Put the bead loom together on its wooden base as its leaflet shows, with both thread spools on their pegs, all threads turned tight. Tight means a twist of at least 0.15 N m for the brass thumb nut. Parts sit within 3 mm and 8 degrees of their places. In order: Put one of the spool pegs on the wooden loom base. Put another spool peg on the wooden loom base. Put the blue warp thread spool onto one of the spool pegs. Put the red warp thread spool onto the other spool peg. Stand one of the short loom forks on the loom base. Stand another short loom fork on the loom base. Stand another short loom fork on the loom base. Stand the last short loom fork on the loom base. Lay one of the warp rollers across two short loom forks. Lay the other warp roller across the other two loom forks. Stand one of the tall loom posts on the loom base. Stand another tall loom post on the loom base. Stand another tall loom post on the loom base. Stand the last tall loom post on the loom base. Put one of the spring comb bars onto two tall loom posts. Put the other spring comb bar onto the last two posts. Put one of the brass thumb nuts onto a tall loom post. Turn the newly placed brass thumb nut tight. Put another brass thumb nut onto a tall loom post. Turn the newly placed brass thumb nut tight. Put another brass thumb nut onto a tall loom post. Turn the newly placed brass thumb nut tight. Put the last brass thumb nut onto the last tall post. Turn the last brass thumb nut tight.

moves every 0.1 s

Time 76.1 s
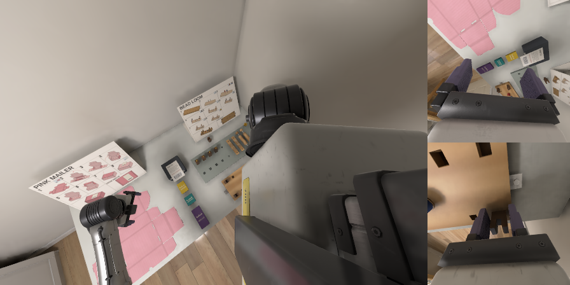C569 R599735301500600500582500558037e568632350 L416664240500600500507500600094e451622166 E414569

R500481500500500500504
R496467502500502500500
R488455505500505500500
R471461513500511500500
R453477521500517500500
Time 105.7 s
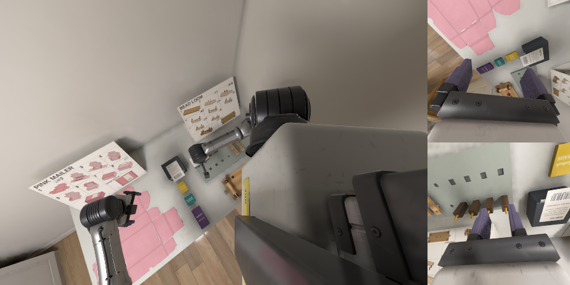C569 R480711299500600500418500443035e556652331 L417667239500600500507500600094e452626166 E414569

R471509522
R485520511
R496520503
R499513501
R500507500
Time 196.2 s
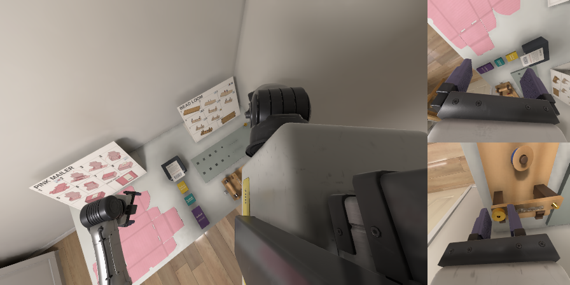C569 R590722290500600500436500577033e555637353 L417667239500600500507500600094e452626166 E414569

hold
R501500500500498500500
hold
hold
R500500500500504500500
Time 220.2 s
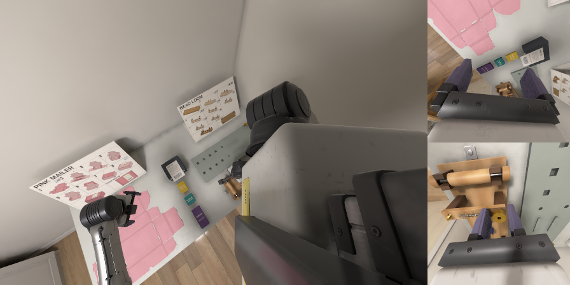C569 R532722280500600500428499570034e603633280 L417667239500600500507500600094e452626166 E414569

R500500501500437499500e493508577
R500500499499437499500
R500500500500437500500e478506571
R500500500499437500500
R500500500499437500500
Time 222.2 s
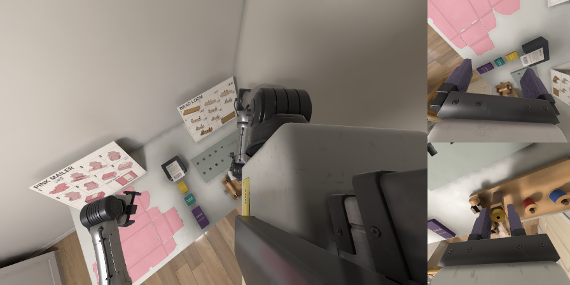C569 R533722281500600500585500552034e539639353 L417668239500600500507500600094e452626166 E414569

R500500499500438500500e464500500
R500500500500437500500
R499500499500438500500
R500500500500438499500
R500500500500438499500
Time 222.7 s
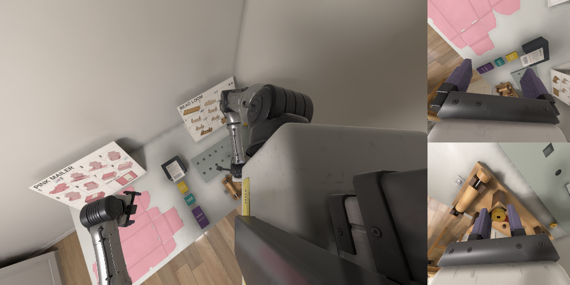C569 R533722280500600500491500600034e521639352 L417667239500600500507500600094e452626166 E414569

R500500500500438500500
R500500500500441500466
R500500500500462500500
R499500500500485499500
R501500500500498499500
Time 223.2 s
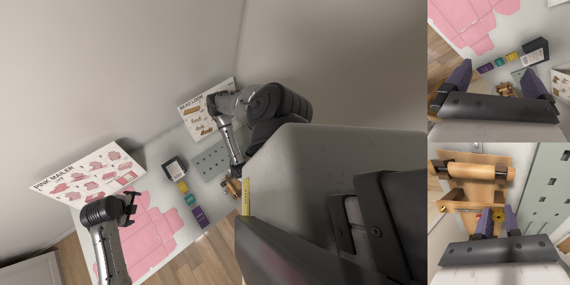C569 R533722281500600500423500564024e507638348 L417667239500600500507500600094e452626166 E414569

hold
hold
R500500500500505500500
R500500500500525500500
R500500500500547500500
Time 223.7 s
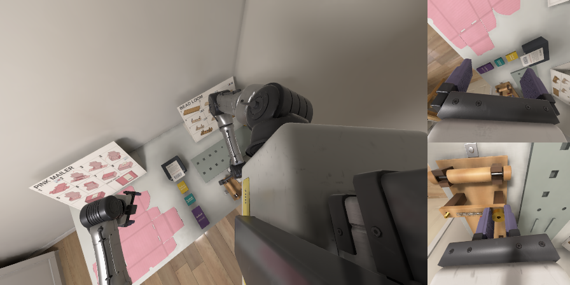C569 R533722280500600500440500580022e510638349 L417667239500600500507500600094e452626166 E414569

R501500500500560500500
R501500500500562500500
R501500500500563500500
R501500500500562500500e532500504
R500500500500563500500
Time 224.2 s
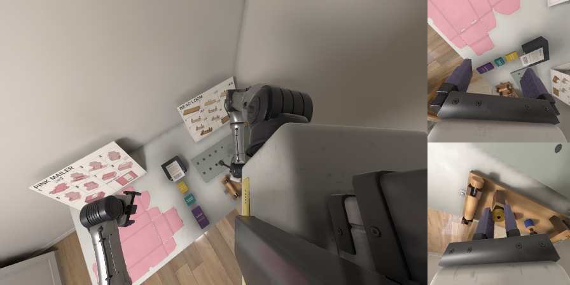C569 R533722280500600500544500590022e528639353 L417667239500600500507500600094e452626166 E414569

R500500500500563500500
R500500500500562500500
R500500500500562500500
R500500500500563500500
R500500500500563500500
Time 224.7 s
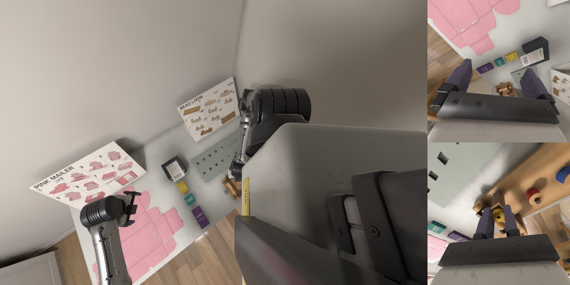C569 R533722280501600500600499499022e546639352 L417668239500600500507500600094e452626166 E414569

R500500500501563500500
R500500500501562500500e532501490
R500500500500563501500
R500500500500563501500
R500500500500563500500
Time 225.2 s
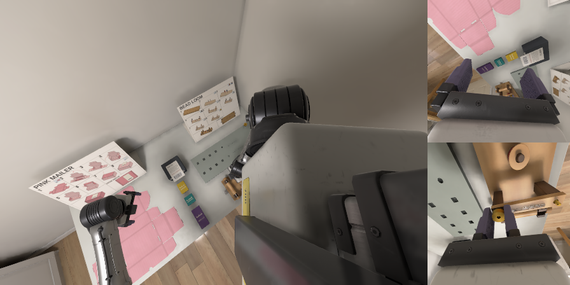C569 R533722280500600500543500410022e563639347 L417668239500600500507500600094e452626166 E414569

R500500500501562500500e536499479
R500500500501562500500
R500500500500563500500
R500500500500562500500
R500500500501562500500
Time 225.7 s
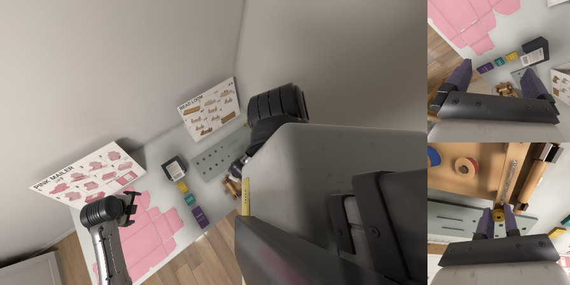C569 R533722280500600499439500421022e583638333 L417668239500600500507500600094e452626166 E414569

R500500500501562500500e537497452
R500500500501563500500
R500500500500562500500e530495442
R500500500501562500500
R500500500501562500500e519494432
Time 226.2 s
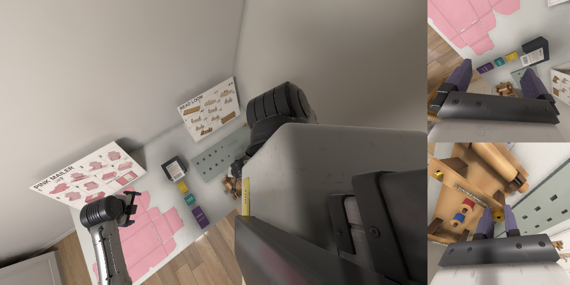C569 R533722280500600500402500520022e600636304 L417668239500600500507500600094e452626166 E414569

R500500500501563500500
R500500500500562500500e504493427
R500500500501558500500
R500500500501537500500e495496456
R500500500501515500500
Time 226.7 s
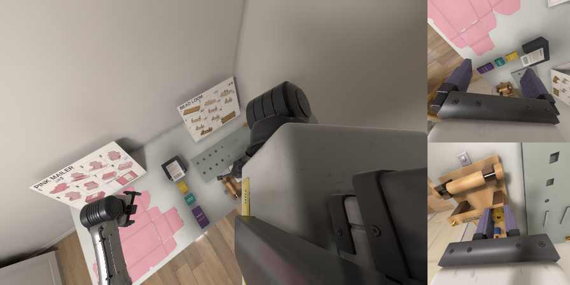C569 R533722280500600500454500589022e602632271 L417668239500600500507500600094e452626166 E414569

R500500501500502500500
hold
R500500500500499500511
hold
hold
hold
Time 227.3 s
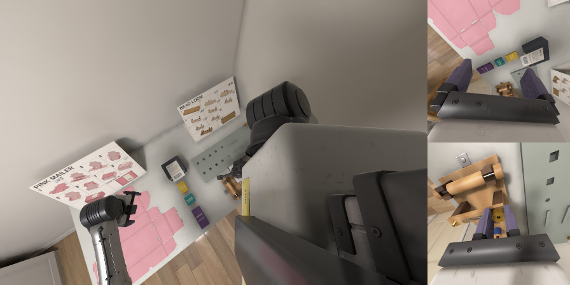C569 R533722280500600500454500589028e602632270 L417667239500600500507500600094e452626166 E414569

hold
hold
R500500500500496500500
R499500500500476500500
R499500500500453500500e504506557
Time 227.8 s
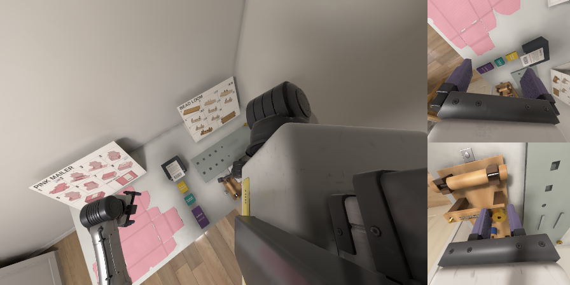C569 R533722280500600500436500577033e602633274 L417667239500600500507500600094e452626166 E414569

R500500501500440500500
R501500501500438500500e493507576
R500500500500438500500
R500499501500438500500
R500500500500438499500e471506565
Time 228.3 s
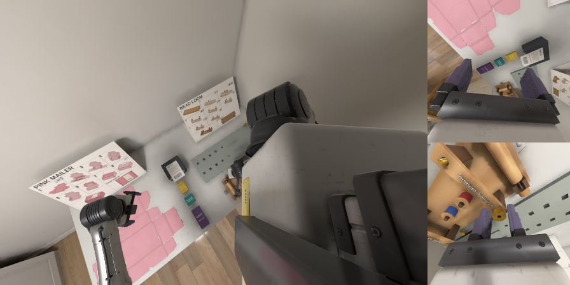C569 R533722280500600501403500478033e598636310 L417667239500600500507500600094e452626166 E414569

R500500500500437499500
R499500500499438499500
R500500500499438499500
R500500500499438500500e458503542
R500500500500438500500
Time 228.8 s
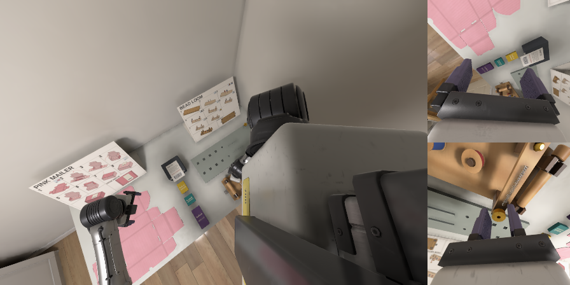C569 R533722280500600500477500403033e580638336 L417668239500600500507500600094e452626166 E414569

R500500500500438500500
R500500499500438499500
R500500500500438499500
R499499500500439499500
R500499500499439499500
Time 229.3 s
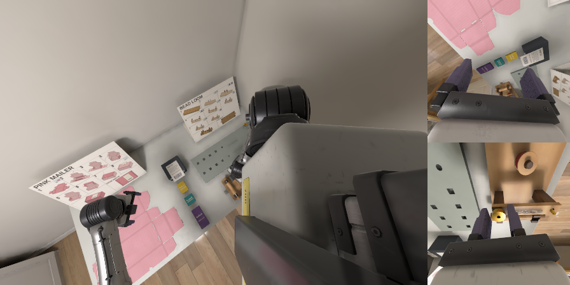C569 R533721280500600501576500435033e560639348 L417667239500600500507500600094e452626166 E414569

R500500500499438500500e462499513
R500500500500438500500
R499500500500438500500
R500500500500438499500
R500500500500438499500
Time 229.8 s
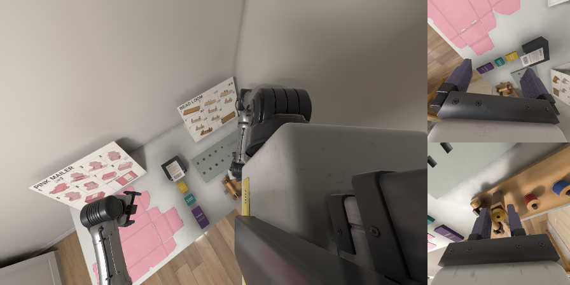C569 R533722281500600500592500539033e542639353 L417668239500600500507500600094e452626166 E414569

R500500499500438500500
R500500499500438500500
R500500500500438500500
R499500500500438499500e463499497
R499500500500438499500
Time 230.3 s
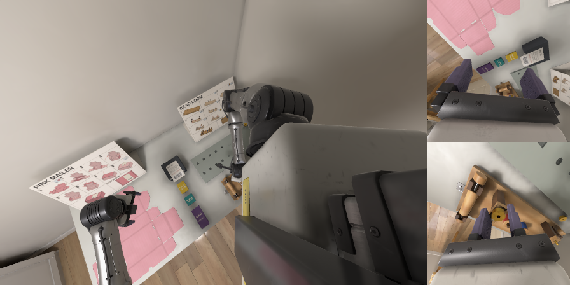C569 R533722280500600500507500600033e525639353 L417668239500600500507500600094e452626166 E414569

R500500500500438500500
R501500500500438500500
R500500500500438499500
R499500499500440499500e457497484
R499500500500443500467e468498487
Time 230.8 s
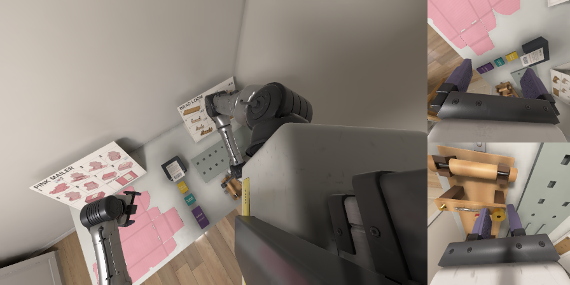C569 R533722280500600500415500552033e506638348 L417668239500600500507500600094e452626166 E414569

R500500501500462500500e486499494
R502500501500484499500
hold
R499500499
hold
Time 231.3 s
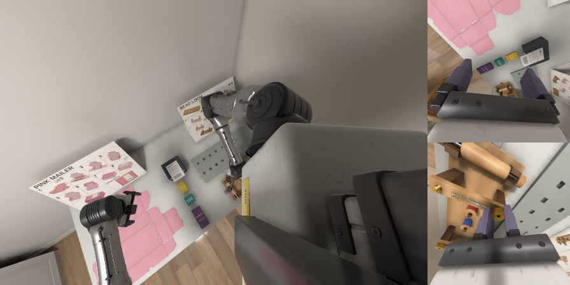C569 R533722281500600500405500530022e502637346 L417667239500600500507500600094e452626166 E414569

R500500500500503500500
R500500499500522500500
R500500499500545500500
R500500500500559501500
R500500500500563501500
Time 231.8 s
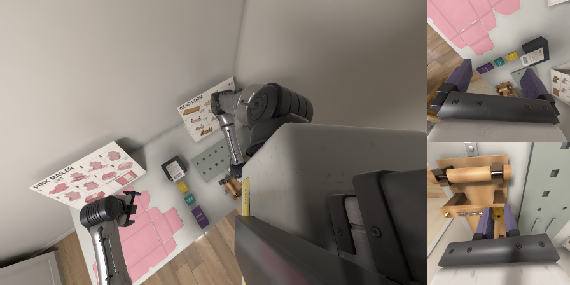C569 R533722280500600500441500581022e512638350 L417667239500600500507500600094e452626166 E414569

R500500500500562500500
R500500500500562500500
R500500500500562501500
R500500500500562501500
R500500501500562500500
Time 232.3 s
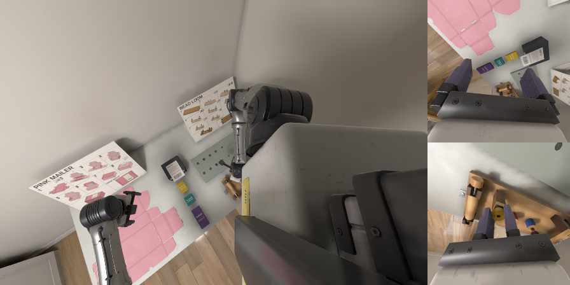C569 R533722280500600500546500589022e531639353 L417667239500600500507500600094e452626166 E414569

R499500501500562500500
R500500500501562500500
R500500500501562500500
R500500500501562500500
R500500501500562500500e530500493
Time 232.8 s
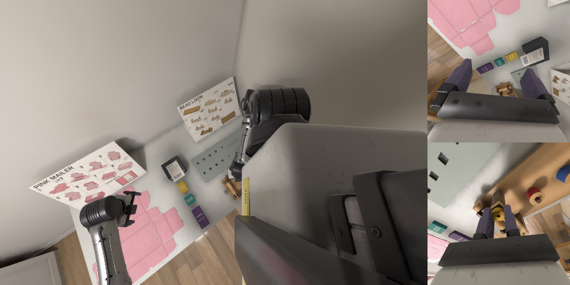C569 R533722280500600500600500499022e549639352 L417667239500600500507500600094e452626166 E414569

R500500501500562500500
R500500501500562500500
R500500500501562500500
R501500500501562500500
R500500500500562500500
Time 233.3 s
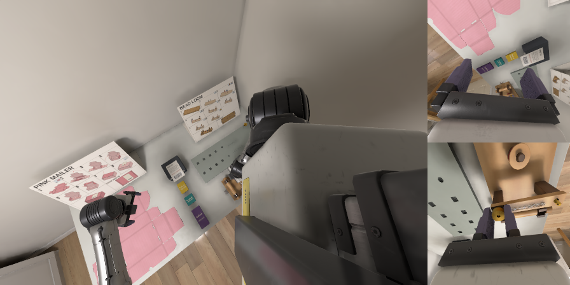C569 R533722280500600500544500410022e566639345 L417667239500600500507500600094e452626166 E414569

R500500500500562500500
R500500500500562500500e537498472
R500500500500562500500
R500500500500562500500
R500500499500562500500
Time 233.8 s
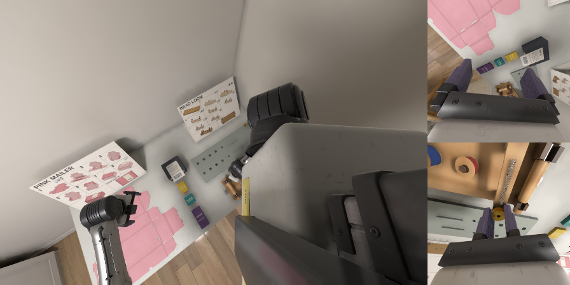C569 R533722281500600500439500421022e586638329 L417668239500600500507500600094e452626166 E414569

R500500499501562500500e536496448
R500500499500562500500
R500500500500561500500
R500500500500562501500e521494433
R500500499501562500500
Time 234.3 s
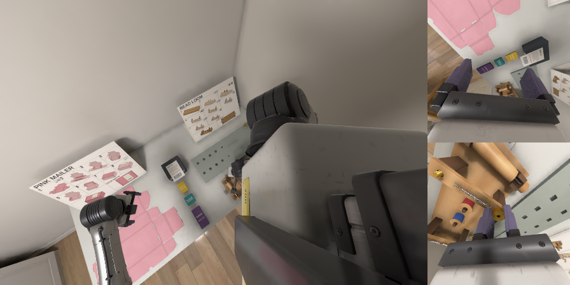C569 R533722281500600499402500519022e601635299 L417668239500600500507500600094e452626166 E414569

R499500499501562500500e506494427
R499500499501561500500
R499500500500559500500e494495444
R499500500500539500500e495497472
R499500500500517500500
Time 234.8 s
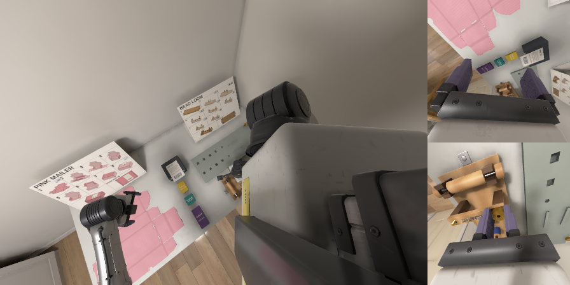C569 R533722280500600500454500589022e601632270 L417668239500600500507500600094e452626166 E414569

hold
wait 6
R499500500500500501511
hold
hold
hold
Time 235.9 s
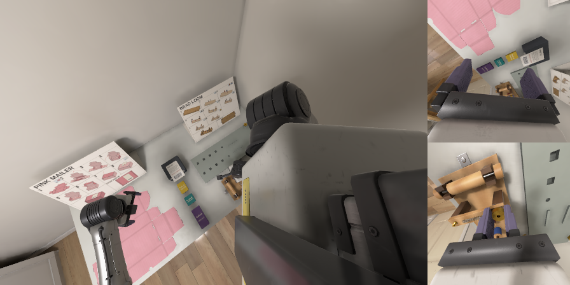C569 R533722280500600500455500589025e601632269 L417668239500600500507500600094e452626166 E414569

hold
hold
R500500500500489500500
R500500500500465500500e506505542
R500500501501446500500e505507567
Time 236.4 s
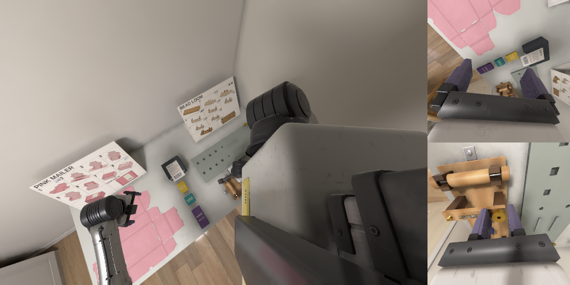C569 R532722280500600500430500571033e602633276 L417668239500600500507500600094e452626166 E414569

R500500501500439500500
R500500500500438500500e490507574
R500500500500437500500
R501500501500437499500
R500500500499438499500e469506564
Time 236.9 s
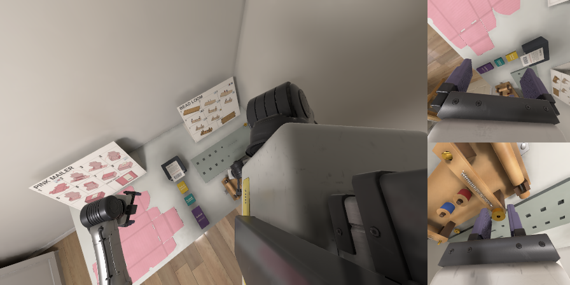C569 R533722280500600501405500469033e597636312 L417668239500600500507500600094e452626166 E414569

R499500500499438499500
R500500500500438500500
R500500499500438500500
R500500500499438499500e458503541
R499499501500438499500
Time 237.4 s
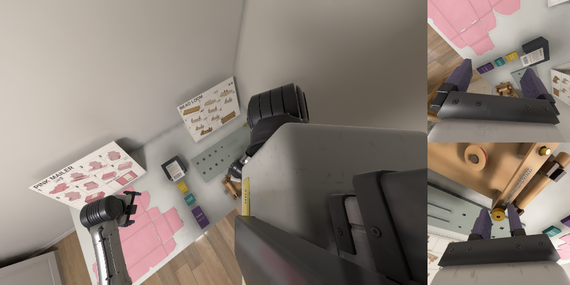C569 R533722281500600500485500401033e578638337 L417668239500600500507500600094e452626166 E414569

R499499500500438500500
R500500499499438499500
R500500500500438499500
R500500501500438500500e461500517
R500500500500438500500
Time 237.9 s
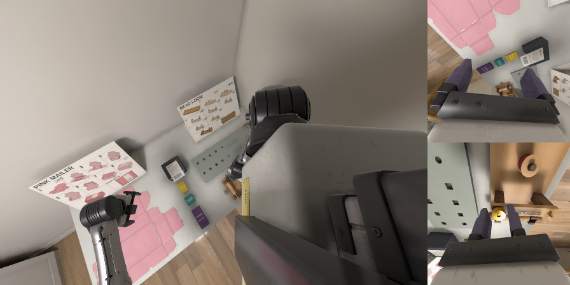C569 R531718281499600500582501443033e557636350 L416664240500600500507500600094e451622166 E414569

R500500500500439499500
R500500499500438499500
R500500499500438499500
R500500501500438500500
R500500500500438500500
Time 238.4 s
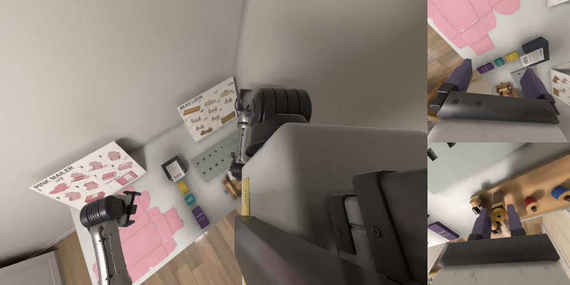C569 R533722281500600501588500547033e542639353 L417667239500600500507500600094e452626166 E414569

R500500500500438499500e464499502
R499500499500438499500
R499500500499438500500
R501500500499438500500
R501500500500438500500
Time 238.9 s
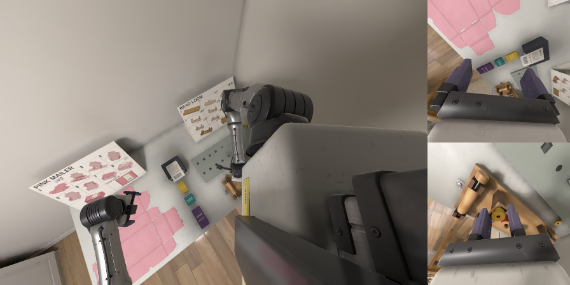C569 R533722281500600500498500600033e524638353 L417668239500600500507500600094e452626166 E414569

R499500499500438500500
R499500499500438499500
R500500500500438499500e457498486
R500500500500440500500
R500500500500450500467e477498489
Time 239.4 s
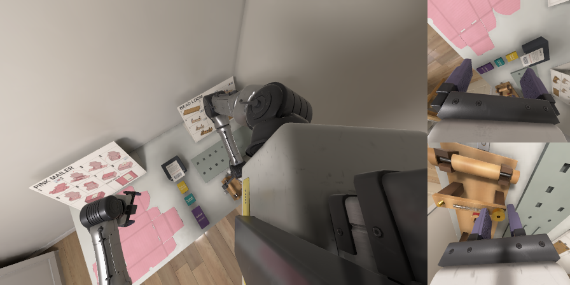C569 R531718281500600500410500545033e503634348 L416664240500600500507500600094e451622166 E414569

R500500500501472500500
R501500501
R500500500500499500500
hold
hold
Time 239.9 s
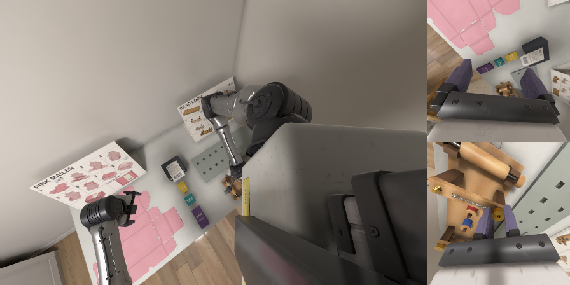C569 R533722281500600500405500530022e502637346 L417668239500600500507500600094e452626166 E414569

hold
hold
R500500500500509500500
R500500499500530500500
R500500499500550500500
R500500500500559500500
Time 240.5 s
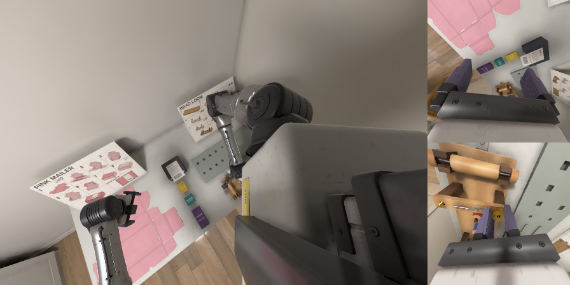C569 R533722280500600501423500563022e509638349 L417668239500600500507500600094e452626166 E414569

R500500500499560500500
R500500500499559501500
R500500499500559501500
R500500499500559500500
R499500499500560500500
